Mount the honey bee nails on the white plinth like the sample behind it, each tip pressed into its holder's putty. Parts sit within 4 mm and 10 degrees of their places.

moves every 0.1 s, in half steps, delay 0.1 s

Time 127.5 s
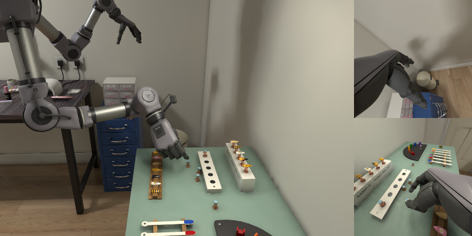C525 R507618436553583518514512402011t515528625i522565625m505543574r489540566l473538560e401580424 L437553604500600500413500451096t515512623i526395624m505394625r484394622l460398603e361564594

R495506495
R498506500
hold
R500500500
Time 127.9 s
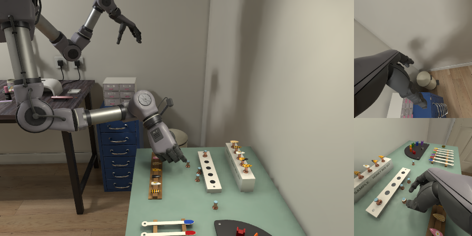C525 R505620434552583521519512403011t515528625i522565625m505543574r489540566l473538560e398579421 L437553604500600500413500451096t515512623i526395624m505394625r484394622l460398603e361564594

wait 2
R507512504
R515524507
R516528509
R515526507
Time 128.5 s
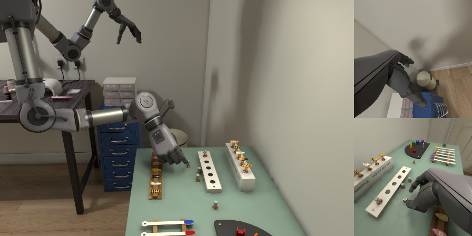C525 R506622435552583521519512403011t515528625i522565625m505543574r489540566l473538560e400579423 L437553604500600500413500451096t515512623i526395624m505394625r484394622l460398603e361564594

R511520504
R507512504
R504506503500498500500
hold
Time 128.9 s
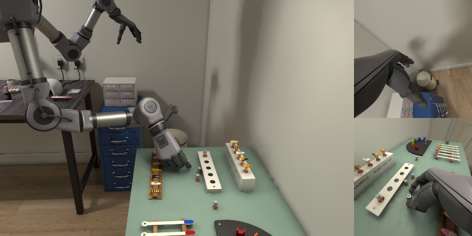C525 R509627436552583521519512403011t515528625i522565625m505543574r489540566l473538560e402580427 L437553604500600500413500451096t515512623i526395624m505394625r484394622l460398603e361564594

hold
hold
Rt500502500i500499500
Rt500506500i499496500
hold
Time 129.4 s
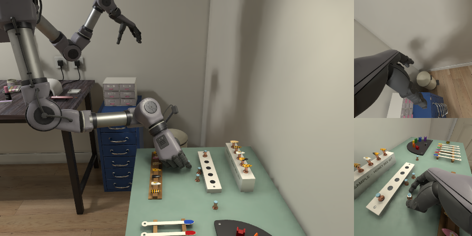C525 R509628436552583521520512403010t515529625i522565625m505543574r489540566l473538560e402580427 L437553604500600500413500451096t515512623i526395624m505394625r484394622l460398603e361564594

Rt500505500i499495500
Rt500505500i499495500
Rt500505500i499495500
Rt500505500i499495500
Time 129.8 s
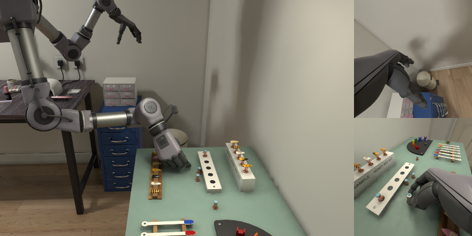C525 R509628436552583521520512403000t515536625i521559626m505543574r489540566l473538560e402580427 L437553604500600500413500451096t515512623i526395624m505394625r484394622l460398603e361564594

Rt500502499i500498499
Rt501506497i500494497m500500499r500500499l500500498
Rm500500497r500500497
R500498500t501506498i499494498l500500497
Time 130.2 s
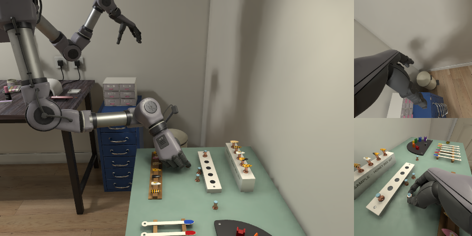C525 R509628436552583521520512403000t515537624i521557625m505543574r489540565l473538559e402580426 L437553604500600500413500451096t515512623i526395624m505394625r484394622l460398603e361564594

R500488500m500500497r500500497
R504478501m500500497r500500497l500500498
R514462501500502500500m500500497l500501498
R526450501500504500500
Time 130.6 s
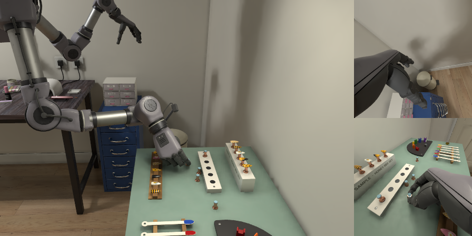C525 R510625436552583521520512403000t514538624i521556625m505543569r489540561l473538556e402580426 L437553604500600500413500451096t515512623i526395624m505394625r484394622l460398603e361564594

R541460500500506500500m500501498r500501498l500501498
R549480500500506500500
R541494500500504500500
R526502501500504500500
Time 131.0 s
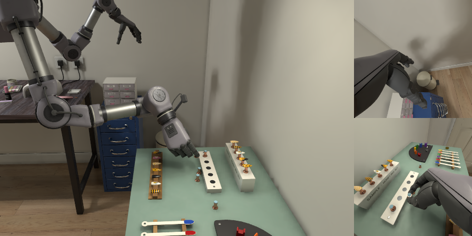C525 R516617436553583519517512402000t514538624i521556625m505544567r488541559l473539554e410578428 L437553604500600500413500451096t515512623i526395624m505394625r484394622l460398603e361564594

R514504501
R506504499
R502502498
hold
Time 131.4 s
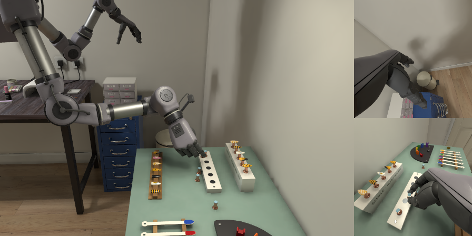C525 R522618436553583518514513402000t514538624i521556625m505544567r488541559l473539553e414578430 L437553604500600500413500451096t515512623i526395624m505394625r484394622l460398603e361564594

hold
R507506506
R515510507
R516514509
